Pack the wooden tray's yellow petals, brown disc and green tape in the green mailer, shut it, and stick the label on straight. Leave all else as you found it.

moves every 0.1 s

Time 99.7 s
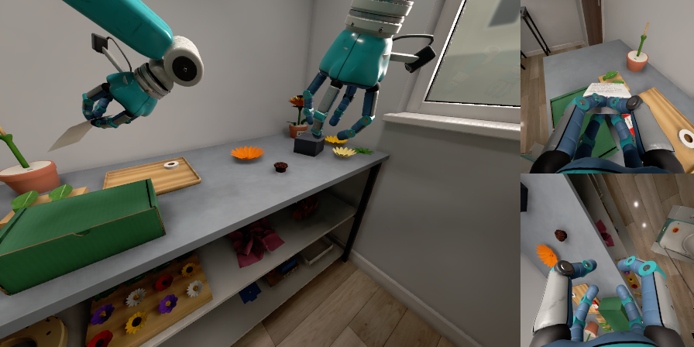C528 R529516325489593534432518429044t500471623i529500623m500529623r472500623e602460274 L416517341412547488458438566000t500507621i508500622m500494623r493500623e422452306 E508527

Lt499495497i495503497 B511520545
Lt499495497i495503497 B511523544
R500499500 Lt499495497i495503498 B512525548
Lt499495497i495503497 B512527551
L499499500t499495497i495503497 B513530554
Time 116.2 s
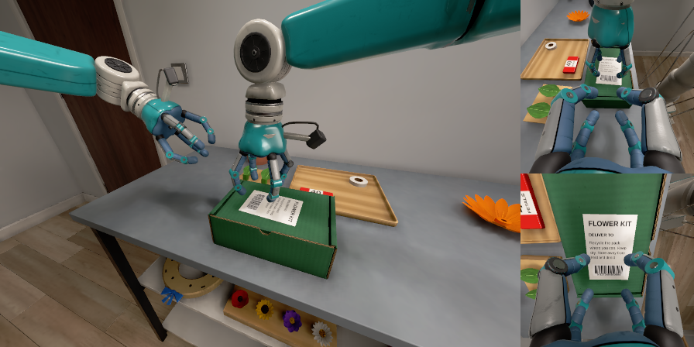C528 R501547323499600502407500463066t500460623i539500623m500540624r461500623e564479285 L469531335578557474516442420039t500527623i526500623m500474623r474500623e385483292 E508527

R498520499496501498500
R499515500499500499500
R500512500
hold
hold
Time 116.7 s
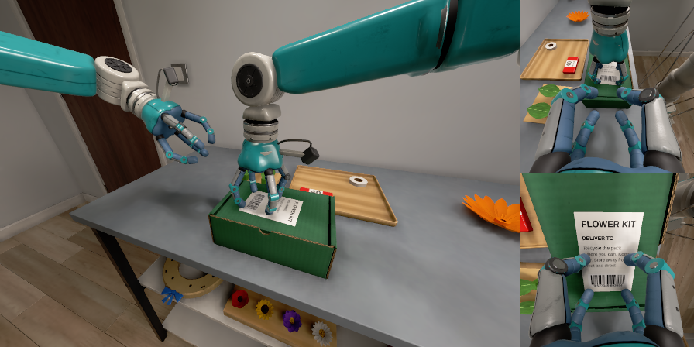C528 R501553324500600501407500463066t500460623i539500623m500540624r461500623e560484284 L469531335578557474516442420039t500527623i526500623m500474623r474500623e385483293 E508527

R501498499
R501492499r498500501
R500480499501500501500e506486502
R500469498504500502500e513479503
R501461498510500505500r501500500e525476503
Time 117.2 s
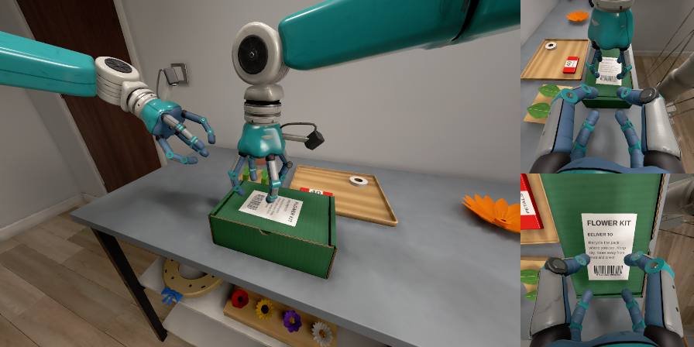C528 R501544323498600505407500463066t500460623i539500623m500540624r459500624e563479285 L469531335578557474516442420039t500527623i526500623m500474623r474500623e386483292 E508527

R501458498516500509500e533476502
R501461498517500510500e534478499
R500467497515500509500e526483498
R499476498511500506500e516489498
R500485498506500504500e509492499
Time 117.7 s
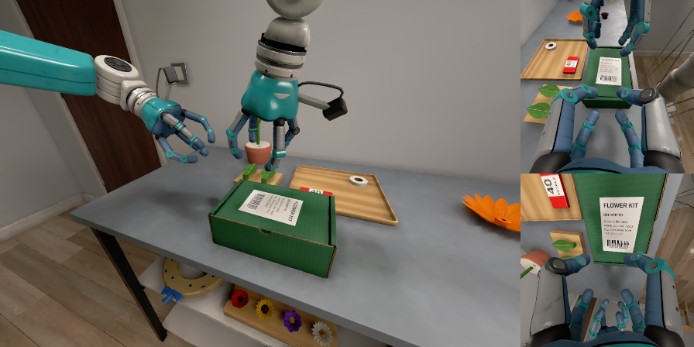C528 R500526323483594531407496462066t500460623i539500623m500540624r460500624e577468285 L469531335578557474516442420039t500527623i526500623m500474623r474500623e385483293 E508527

R500493499e505496499
R500497499501500500500e501499500
hold
hold
hold
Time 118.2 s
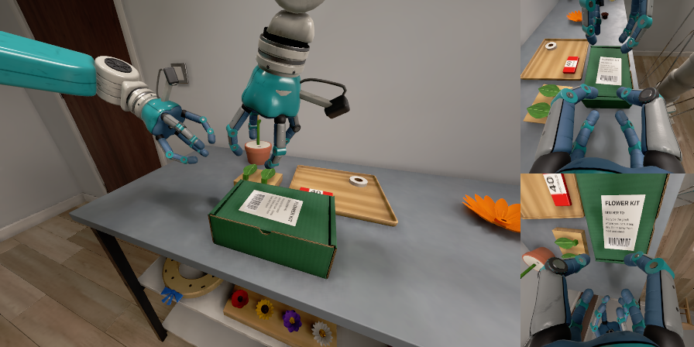C528 R501525323483593533407496462066t500460623i539500623m500540624r460500624e578467285 L469531335578557474516442420039t500527623i526500623m500474623r474500623e385483292 E508527

hold
hold
hold
hold
hold
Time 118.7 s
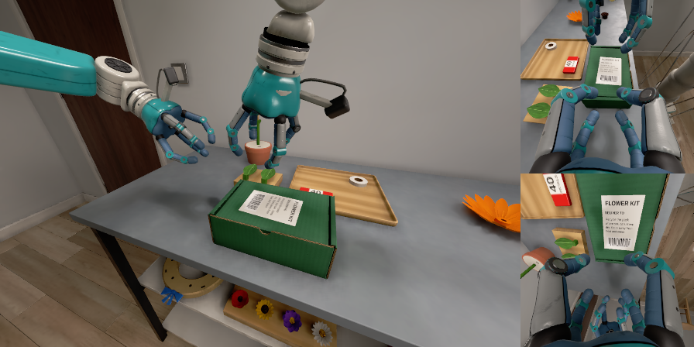C528 R501525323483593532408496462066t500460623i539500623m500540624r460500624e578467285 L469531335578557474516442420039t500527623i526500623m500474623r474500623e385483292 E508527

hold
hold
hold
hold
hold
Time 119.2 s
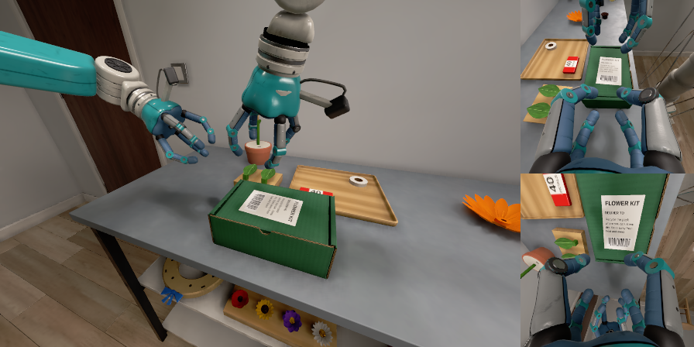C528 R501525323483593532408496462066t500460623i539500623m500540624r460500624e578467285 L469531335578557474516442420039t500527623i526500623m500474623r474500623e385483292 E508527

done
